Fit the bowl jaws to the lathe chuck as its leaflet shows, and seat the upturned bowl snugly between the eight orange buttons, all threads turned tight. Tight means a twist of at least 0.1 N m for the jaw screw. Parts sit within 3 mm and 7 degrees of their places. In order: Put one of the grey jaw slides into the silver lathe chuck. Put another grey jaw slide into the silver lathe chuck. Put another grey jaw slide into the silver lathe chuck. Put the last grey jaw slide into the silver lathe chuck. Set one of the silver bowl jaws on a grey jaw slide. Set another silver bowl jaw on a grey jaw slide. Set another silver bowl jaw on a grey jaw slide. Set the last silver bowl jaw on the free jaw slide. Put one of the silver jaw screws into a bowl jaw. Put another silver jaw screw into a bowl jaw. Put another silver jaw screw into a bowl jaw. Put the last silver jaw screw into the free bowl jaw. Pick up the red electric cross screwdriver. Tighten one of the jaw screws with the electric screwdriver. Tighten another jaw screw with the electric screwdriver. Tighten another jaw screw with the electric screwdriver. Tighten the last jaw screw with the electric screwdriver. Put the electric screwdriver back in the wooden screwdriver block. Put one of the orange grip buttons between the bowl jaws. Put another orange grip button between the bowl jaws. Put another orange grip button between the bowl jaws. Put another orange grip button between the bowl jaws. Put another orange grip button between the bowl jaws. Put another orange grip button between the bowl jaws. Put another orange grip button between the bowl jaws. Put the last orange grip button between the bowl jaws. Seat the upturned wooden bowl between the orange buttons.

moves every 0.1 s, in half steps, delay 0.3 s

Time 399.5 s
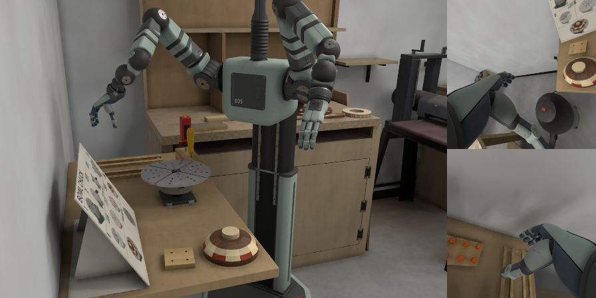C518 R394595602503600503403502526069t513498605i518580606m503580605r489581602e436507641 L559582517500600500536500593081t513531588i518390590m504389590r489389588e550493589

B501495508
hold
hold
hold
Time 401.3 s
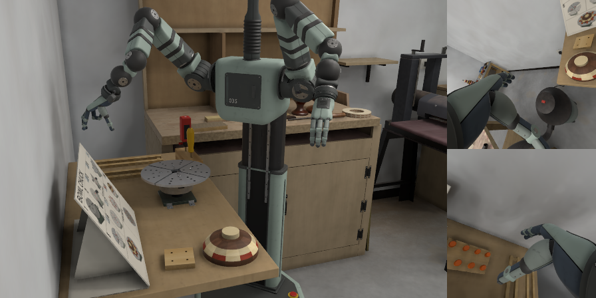C518 R393595593502600503402502519081t513490603i520589604m505590605r492534559e432507637 L564583521500600500529500596081t513531588i518390590m504389590r489389588e549493592

R506542501500496500500i500496501m500496500
R508564502498494502500t500508502i500498501m500497500
R509586504498492502500t500502500m501500500
R511604504498490502500t500504500i500495500m500498500
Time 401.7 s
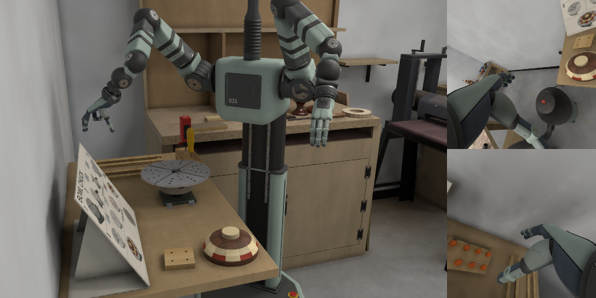C518 R393598593502600503402502518081t513492604i519588605m505589605r492534556e431509636 L564583521500600500529500596081t513531588i518390590m504389590r489389588e549493592

R514612503498488502500t500505500i500491501m500494500
R516614503498488500500t500509500i500489500m500491500
R514604503496490499500t500510500i501490500m500489500
R511590504496492501500t499510500i500490500m500489500
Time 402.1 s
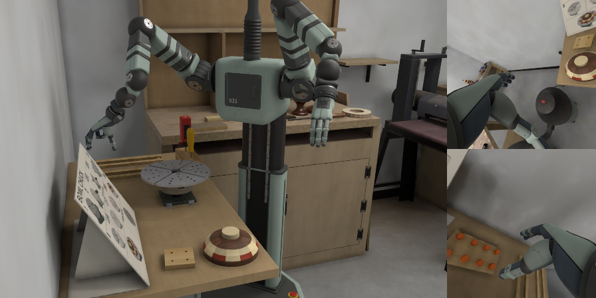C518 R395615594501600502401501512077t513496605i519585605m506587605r492534556e427516630 L564583521500600500529500596081t513531588i518390590m504389590r489389588e549493592

R509568504498494502500t499510500i500490500m500489500e489556475
R505544503t500509500i500490500m500489500
R504524501500498500500t500503500i500496500m500495500
R504510501t500503500i500497500m500495500
